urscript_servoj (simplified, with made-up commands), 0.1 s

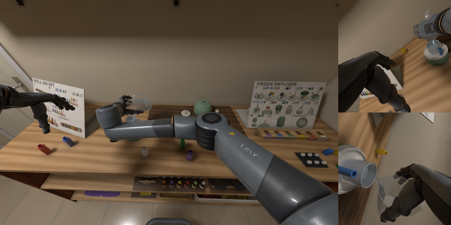R joints 80 -1 -83 71 14 -83 29, 605 203 194, 63 -55 -55, 66 75 -1, 89, tips 17 -4 124, 29 104 123, 6 99 126, -17 100 121. L joints -6 57 37 135 67 -99 20, 427 428 291, -1 1 -100, -100 0 1, 96, tips 17 13 122, 29 -106 123, 6 -107 125, -18 -107 121. Torso joints 704. Base. Head 2 43. Camera 133 3 604, 73 2 -68, 3 -100 0
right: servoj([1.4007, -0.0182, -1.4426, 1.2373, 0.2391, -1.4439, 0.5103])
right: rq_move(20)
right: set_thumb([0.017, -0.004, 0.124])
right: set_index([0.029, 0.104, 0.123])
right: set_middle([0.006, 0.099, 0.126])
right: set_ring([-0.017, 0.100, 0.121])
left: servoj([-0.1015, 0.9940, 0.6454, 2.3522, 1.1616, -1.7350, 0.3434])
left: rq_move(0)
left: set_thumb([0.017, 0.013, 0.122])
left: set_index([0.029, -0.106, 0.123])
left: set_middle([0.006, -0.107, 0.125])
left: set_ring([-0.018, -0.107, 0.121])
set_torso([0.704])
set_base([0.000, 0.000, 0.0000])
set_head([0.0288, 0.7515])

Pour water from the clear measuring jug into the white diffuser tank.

right: servoj([1.3788, 0.0103, -1.3891, 1.2638, 0.2793, -1.4167, 0.5026])
right: rq_move(60)
right: set_thumb([0.017, 0.022, 0.126])
right: set_index([0.032, 0.084, 0.127])
right: set_middle([0.002, 0.084, 0.126])
left: servoj([-0.1017, 0.9938, 0.6457, 2.3532, 1.1616, -1.7354, 0.3439])
set_base([0.000, 0.000, 0.0001])
